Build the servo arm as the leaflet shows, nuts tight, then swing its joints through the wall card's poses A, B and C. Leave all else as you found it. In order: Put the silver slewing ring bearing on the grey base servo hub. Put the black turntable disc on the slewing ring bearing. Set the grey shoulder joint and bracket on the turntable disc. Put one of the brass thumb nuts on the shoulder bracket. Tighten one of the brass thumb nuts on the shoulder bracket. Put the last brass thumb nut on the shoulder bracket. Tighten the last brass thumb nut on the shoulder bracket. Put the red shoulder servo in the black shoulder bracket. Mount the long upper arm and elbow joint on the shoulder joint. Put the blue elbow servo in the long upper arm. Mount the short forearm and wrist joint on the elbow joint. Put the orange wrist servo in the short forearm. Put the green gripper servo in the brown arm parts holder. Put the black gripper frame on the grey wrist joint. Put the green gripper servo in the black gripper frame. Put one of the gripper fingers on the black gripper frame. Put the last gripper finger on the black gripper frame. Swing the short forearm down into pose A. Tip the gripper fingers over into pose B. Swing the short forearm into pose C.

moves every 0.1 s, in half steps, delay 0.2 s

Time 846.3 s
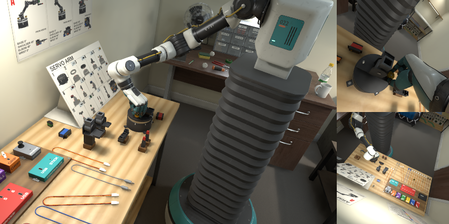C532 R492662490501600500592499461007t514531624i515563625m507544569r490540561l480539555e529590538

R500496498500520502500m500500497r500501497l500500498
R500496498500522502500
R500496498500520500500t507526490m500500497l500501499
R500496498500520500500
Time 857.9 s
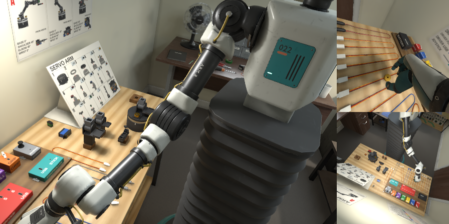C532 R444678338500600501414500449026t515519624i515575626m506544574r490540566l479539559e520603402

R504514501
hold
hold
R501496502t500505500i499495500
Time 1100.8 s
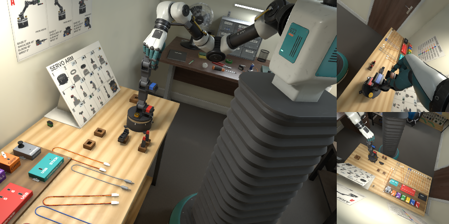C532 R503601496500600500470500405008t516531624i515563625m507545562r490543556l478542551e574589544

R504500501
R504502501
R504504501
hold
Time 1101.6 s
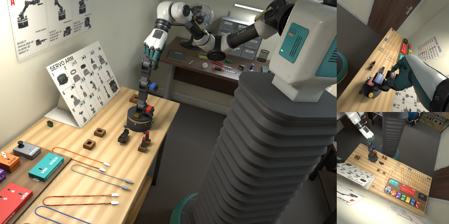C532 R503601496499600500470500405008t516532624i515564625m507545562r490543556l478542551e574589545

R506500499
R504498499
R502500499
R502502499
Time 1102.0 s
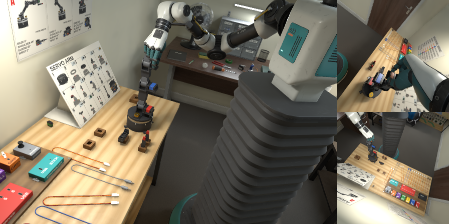C532 R504601497499600500470500405008t515532624i515564625m507545562r490543556l478542551e575588546

hold
R502504499
hold
hold
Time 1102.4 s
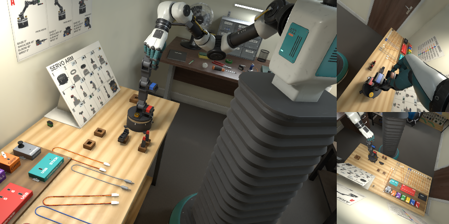C532 R504601497499600500470500405008t515532624i515564625m507545562r490543556l478542551e575588545

R500498498
R502498500
R500498500
R500498500t501518494
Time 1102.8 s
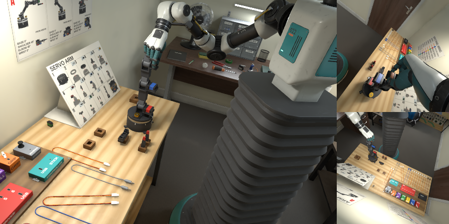C532 R504601497500600500470500405008t515532624i515564625m507545562r490543556l478542551e575588545

R498498500
hold
R500498500
hold
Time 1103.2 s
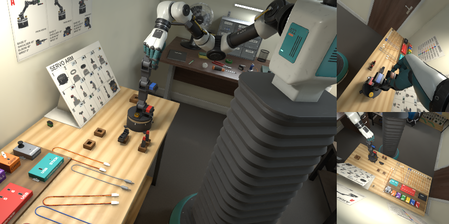C532 R503601497500600500470500405008t515532624i515564625m507545562r490543556l478542551e574588545

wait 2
R502498499t501514496i503485496
Rt500505499i501495499
Rt500499500i500501500
Rt500497500i499503500
Rt500495500i500504500
Rt500493500i500505500m500499505r500498503l500499504
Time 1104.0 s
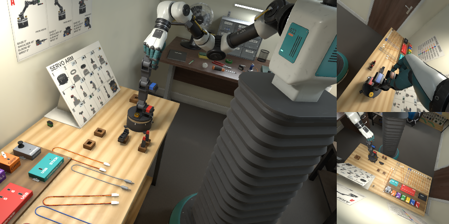C532 R503601497500600500470500405010t515531624i515566626m507545562r490543556l478542551e574588545

Ri500505500m500498507r500499503l500499503
Rt500497500i500502500m499499508r500498507l501498506
Ri500499500m499500506r500500504l501500503
Rm500500505r500500504l500500503
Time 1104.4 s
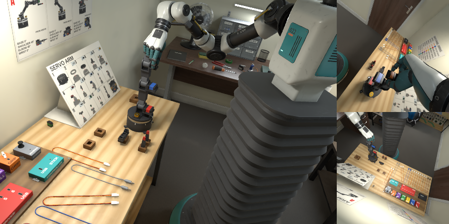C532 R503601497500600501470500405019t515524624i515572626m507543568r490542559l478541554e574588545

Rm500500502r500500502l500500502
Rm500500502r500500502
hold
Rr500499501l501500501
R500488498r500499501
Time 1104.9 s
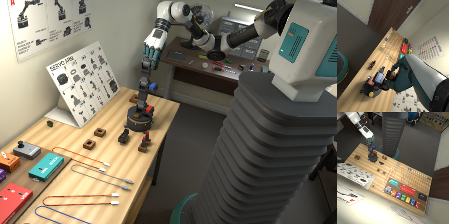C532 R503601497500600501470500405019t515523624i515570626m506543574r490541565l478540558e574588545

R502470499
R502454499500502500500r500500501l500499501
R502448499500504498500
R502458499502512499500
R503474497500522500500
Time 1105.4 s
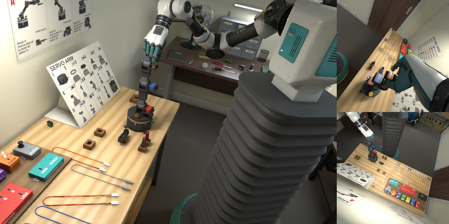C532 R503595497500600501469500405019t515523624i515570626m506543574r490540566l479539560e572585546

R503488497500532500500
R502494499500538500500
R503496497500540500500
R503496497500540502500
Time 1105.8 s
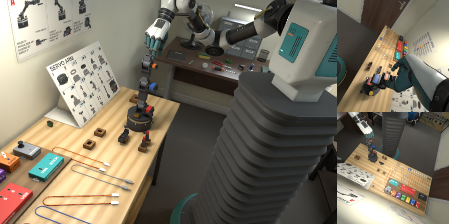C532 R504591497501600501453501412019t515523624i515570626m506543574r490540566l478539560e573584548

R503496497500540500500
R503494497500538500500
R503494497500538500500
R503494497500540500500
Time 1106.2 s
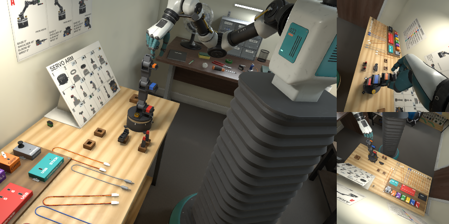C532 R504590497501600500430501428019t515523624i515570626m506543574r490540566l478539560e576588547

R501496496500540500500
R501496496502540500500
R501496496502538500500
R501494494502538500500
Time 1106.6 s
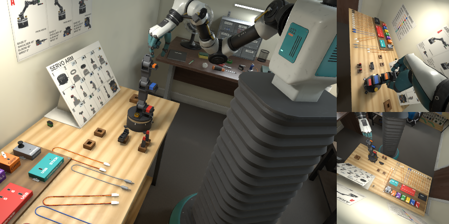C532 R504590497501600500412500453019t515523624i515570626m506543574r490540566l478539560e576595537

R503494497500538500500
R503494497500540500500
R502496499502538500500
R501498496502538500500
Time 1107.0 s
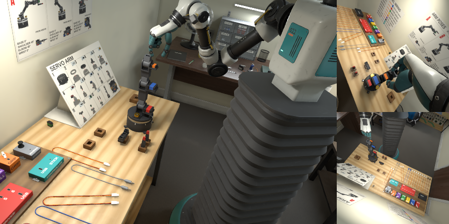C532 R504589497500600499403500475019t515523624i515570626m506543574r490540566l478539560e575603520

R500500498502528500500
R500500498502514500500
hold
R502496499
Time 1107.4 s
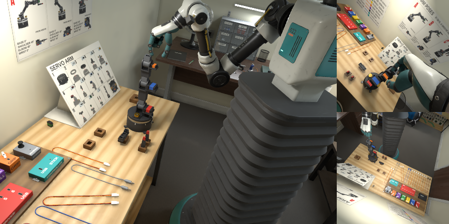C532 R504590497500600499400500498019t515523624i515570626m506543574r490540566l478539560e574605506

hold
hold
hold
hold
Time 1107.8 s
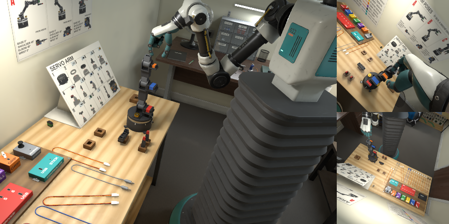C532 R504590497500600499400500498019t515523624i515570626m506543574r490540566l478539560e574605505

R500498498500494500500i500499500
R500498498500484500500t500505499i500494499m500500499r500500499l500500499
R501498496500474498500t500503500i500497500m500501500r500499500
R501498496500466498500t500505499i500494499m500500499r500500499
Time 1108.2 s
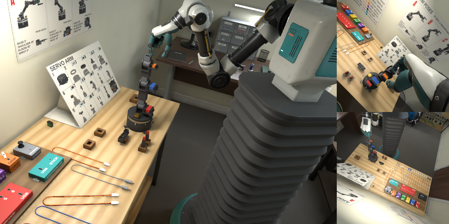C532 R504590497500600499400500493017t515524624i515569625m506543574r490540566l478539560e574605508

R501498496500464500500t500502500i500498500m500500501r500500501l501500500
R501498496500462500500t500502500i500496499r500501500
R501498494500460500500t501508499i501491498m500500498r500501498l501501498
R501500494500460500500t500502501i500497501m500500501r501500500l500500501
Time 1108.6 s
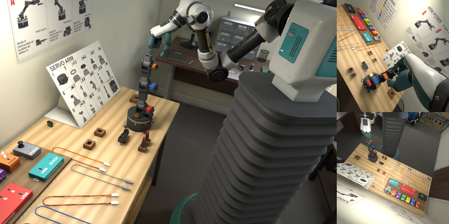C532 R504590497501600500405501470011t515528624i515565625m506543574r490540566l479539559e575601524

R501500494500460500500t500502501m500500501r500500501l500500501
R501498494500462500500i500502501l500500501
R499498494500462500500t500509498i501492497m500500498r499500499l500500499
R499498494500460500500t499505500i500496500m500501500r500499500l501500500
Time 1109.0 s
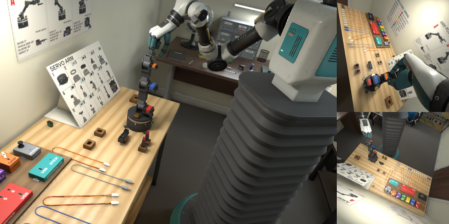C532 R504590496501600501417501445006t515532624i516561626m506543574r490541566l479539560e575594538

R499498496500460500500t500504499i500496499l500500499
R499498496500462500500t500501501i500501501m500500501r500500501l500500501
R497502495500462500500t500502499i500498499l500501500
R497506495500462498500t501508497i501492497m500500498r500501498l500500498
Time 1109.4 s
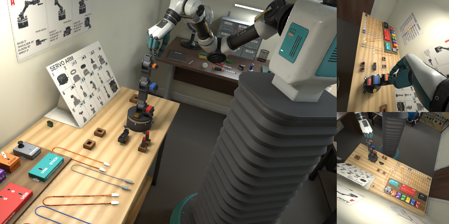C532 R504590496501600502432502426000t515537624i516556625m506544574r490540566l479539559e574589545

R497516497500466498500t500501500i500499500m499500500r500500499l501500500
R496522499500472500500t501506498i501495498m500500498r500500498l500500499
R498524500500478500500t501513496i502489496m500500497r500500497l500500498
R498518500500484500500t500498502i500502502m500500501r500500501l500500501
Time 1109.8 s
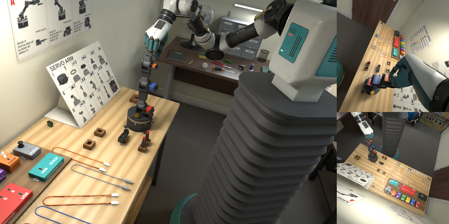C532 R503593496501600502453503412000t515540623i517554624m506544573r490540565l479539559e572588544

R500508498500490500500t500502500i500499500m500500501r500500501l500500501
Rt500497501i499503501m500500503r500500503l500500502
Rr500500501
Ri500501501
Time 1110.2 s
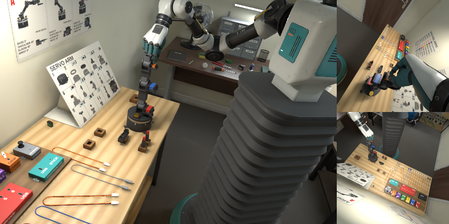C532 R503597496501600502462502408000t515541624i517554625m506544573r490540565l478539559e572589543

hold
R500500498
R500504498t500499500
R502506499
R502506499
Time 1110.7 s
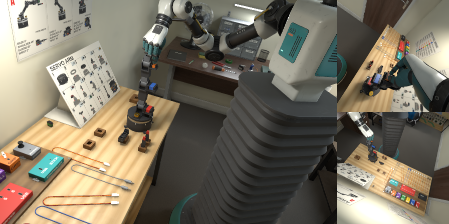C532 R502597496501600502462502408000t515538624i516555626m506544574r490540566l478539559e572589543

R502504499
R500504498
R500504498
R500506500i499501500
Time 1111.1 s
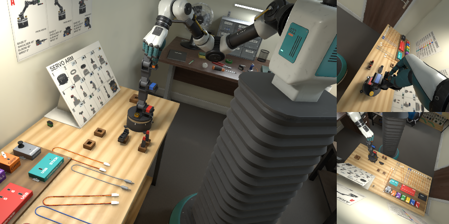C532 R503598496500600502462502408000t515538624i517555626m506544574r490540566l478539559e573589543

R500508500
R500510500
R500512500
R500514502i499502500
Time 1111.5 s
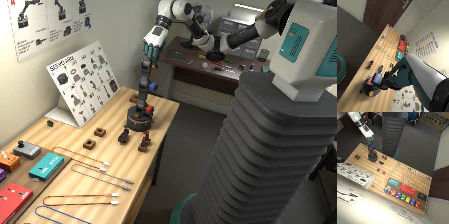C532 R503598496500600502462502407000t515538624i516554625m506544574r490540566l478539559e573589543

Ri499503501
R499498498500500500500
R498498500t501501500i499500500
Rt501506498i501494498m500500498r500500498l501500499
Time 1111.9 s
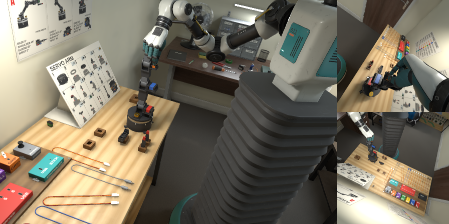C532 R503598496500600502462502407000t515538624i516556626m506544574r490540566l478539559e573589543

Rt501509497i502490496m500500497r500500497l501500497
Rt500506498i501493497m500500497r500500497
Ri501494498m500500497r500500497l500500497
R504496499502500499500m500500497r500500497l500500498
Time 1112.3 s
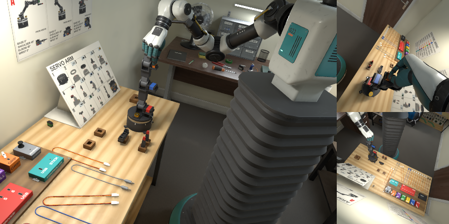C532 R502599496500600502462502407000t516542623i516554625m506544572r490540563l479539557e573589543

R504480501m500500497l500501498
R502460500500502498500t500496502i500501501m500500503r500500503l500500503
R501434502502508500500m500500505r500500505l500500503
R503418505504516501500t499493501i499506500m500499504r500501504l500500503
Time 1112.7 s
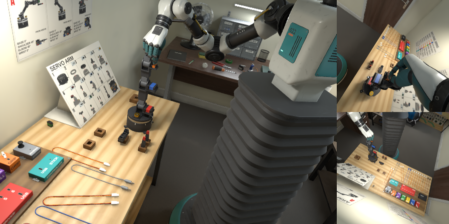C532 R502595497501600502462503408000t516541623i516554625m506544569r490540561l479540555e572588543

R505404522506526501500t500490500i499509499m500500502r500500502l500500502
R507400541508534500500t500497500i500502500
R508398560508538500500t500489500i499512500
R510404568508538502500t500487500i499513500
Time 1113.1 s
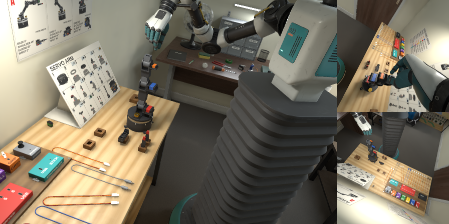C532 R503578501501600506447506415005t515532624i516561625m506544574r490540566l478539559e567577550

R510408568508536502500
R510412562508534500500
R505426548506528499500i500502500
R502444533504522501500
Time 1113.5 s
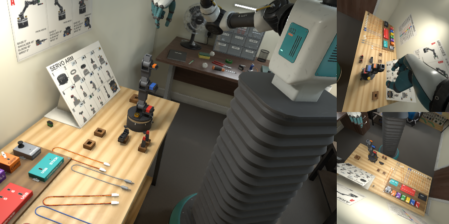C532 R505560516503599511427510432023t515520624i515573625m506544574r490540566l478539559e571558564

R501470515504512501500
R501486504
hold
hold
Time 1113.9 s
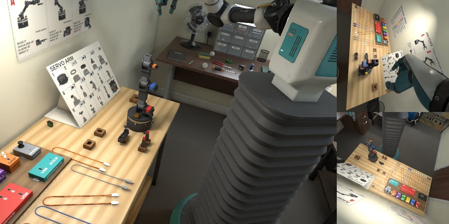C532 R506552521503599513421511440024t515520624i515574625m506544574r490540566l478539559e571553566

hold
hold
hold
R499496496
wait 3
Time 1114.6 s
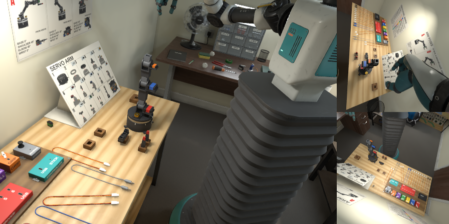C532 R506552521503599513421511440024t515519624i515574625m506544574r490540566l478539559e571554565

B501500501
B505502506
R499496496 B512505514
B520508523
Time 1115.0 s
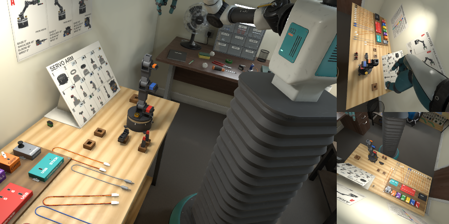C532 R505552520503599513421511440024t515519624i515574625m506544574r490540566l478539559e569554564

R491498487500500498500 B527510531
B533513538
B539515545
B543517549
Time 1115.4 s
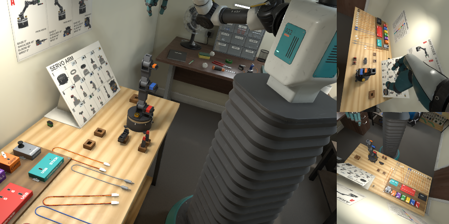C532 R491552502502599513427511433024t515519624i515574625m506544574r490540566l478539559e550555551

B546519553
B547520556
R499496494 B548520557
B548520557
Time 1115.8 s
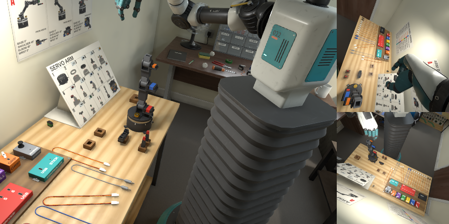C532 R468552468501599514438511423024t515519624i515574625m506544574r490540566l478539559e520554526

B547519555
B545518553
B541517547
B537515542
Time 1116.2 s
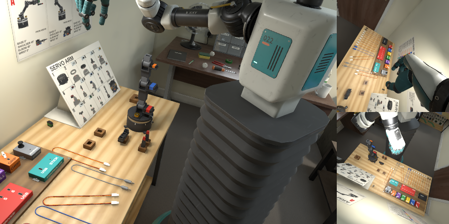C532 R451552429498599514451511414024t515519624i515574625m506544574r490540566l478539559e493555495

B530512535
B524509528
B517506520
B510503512
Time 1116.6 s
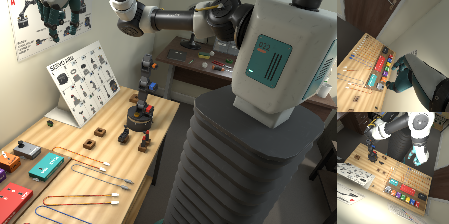C532 R443552399497599514461511409024t515519624i515574625m506544574r490540566l478539559e478554473

hold
hold
hold
hold
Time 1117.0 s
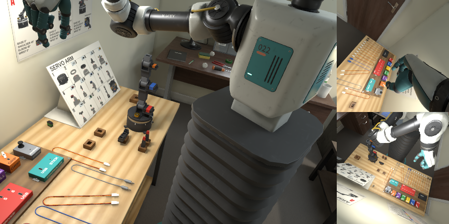C532 R442552397497599513462511408024t515519624i515574625m506544574r490540566l478539559e475553468

hold
hold
hold
hold
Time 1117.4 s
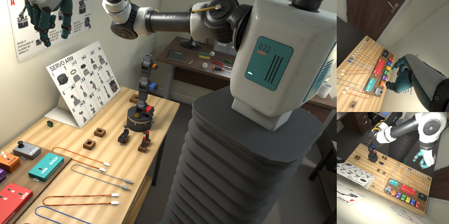C532 R442552397497599513462511408024t515519624i515574625m506544574r490540566l478539559e475554467

hold
R493510504501506502500
R480526507501514502500
R460538503503520503500
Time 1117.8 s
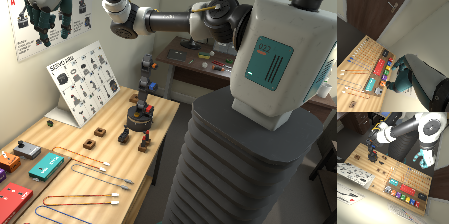C532 R442553397496599514461511409024t515519624i515574625m506544574r490540566l478539559e476554469

R447542491503524505500
R433546478503528505500
R427548470505530505500
R423552467504532507500
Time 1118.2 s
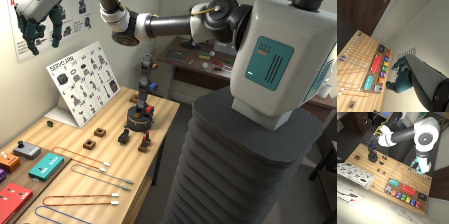C532 R431562397497599516446511416024t515519624i515574625m506544574r490540566l478539559e476565459

R421558471504534507500
R423566486504536507500
R428572501504536507500
R437576522504536509500
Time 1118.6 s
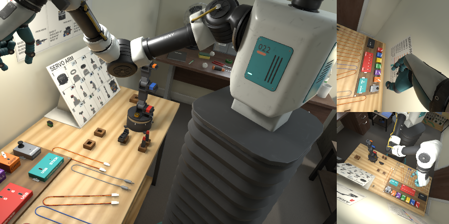C532 R415574392498598519428512431024t515519624i515574625m506544574r490540566l478539559e477578436

R451576540504534509500
R468576558504536507500
R483572572505536505500
R497568582505536505500
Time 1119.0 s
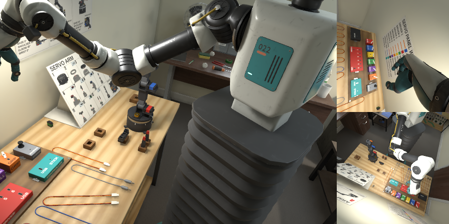C532 R404590400499598522413510451024t515519624i515574625m506544574r490540566l478539559e481584438

R506564586507536506500
R514560588507536504500
R518556589507536504500
R521554591509538504500
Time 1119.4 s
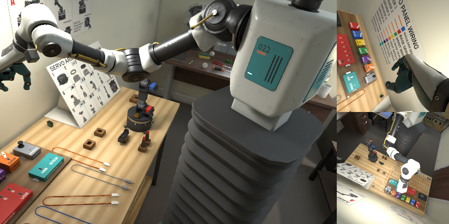C532 R405606419503596526403509478024t515519624i515574625m506544574r490540566l478539559e487586454

R523552592510536502500
R524550590510536502500
R524550590510536502500
R523552592510536502500
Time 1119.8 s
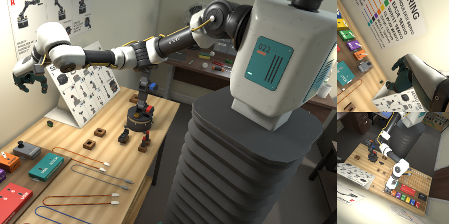C532 R409615436507595530400508501024t515519624i515574625m506544574r490540566l478539559e493582471

R521552591510536502500
R516554586510536502500
R508556578510534502500
R502548560507526504500
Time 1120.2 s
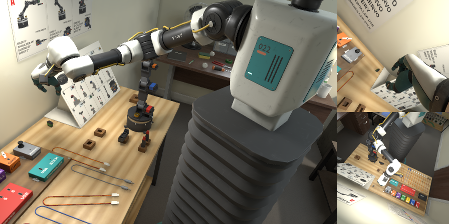C532 R414627455514593534404505526024t515519624i515574625m506544574r490540566l478539559e497577480

R496538542505520503500
R497522522
R499508506502504500500
hold
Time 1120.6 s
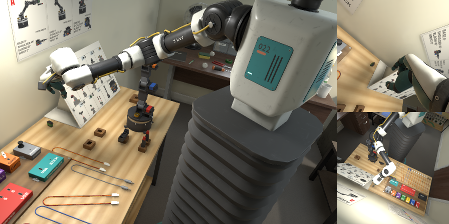C532 R414635465518592535409502540024t515519624i515574625m506544574r490540566l478539559e499582478

hold
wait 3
R500496500
hold
hold
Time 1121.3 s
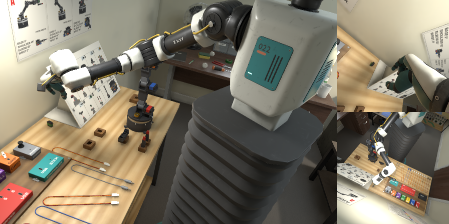C532 R413636465518592535409502541024t515519624i515574625m506544574r490540566l478539559e499583477

R500496500
hold
hold
R485506505500502500500
R469516511
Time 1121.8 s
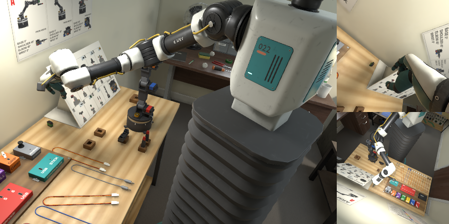C532 R413635465518592535409502541024t515519624i515574625m506544574r490540566l478539559e499582477

R453526516500504500500
R451528517
R454526514
R464522512501502502500
